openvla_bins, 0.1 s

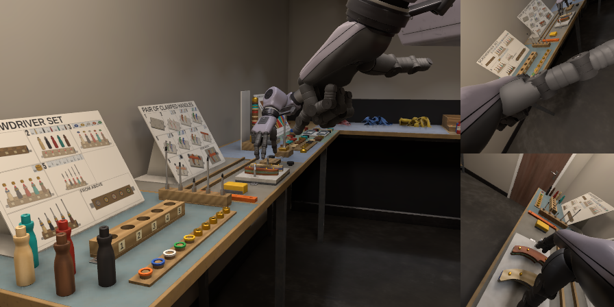R 139 -1 1469, 6 98 17, -54 17 -82, 96, tips 15 -12 123, 26 105 124, 5 107 125, -11 40 66, -27 38 59. L 146 -13 486, 11 99 4, 61 -4 -79, 76, tips 122 -1 32, 30 -143 97, 5 -40 64, -11 -38 59, -27 -36 55. Base. Camera 1196, 0 -98 -18

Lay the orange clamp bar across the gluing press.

124 124 121 128 126 128 233 128 130 128 127 126 128 128 126 128 128 128 128 128 128 128 128 128 128 128 128 128 202 128 128 128 128 128 128 128 128 128 128 128 128 128 128 128 128 128 128
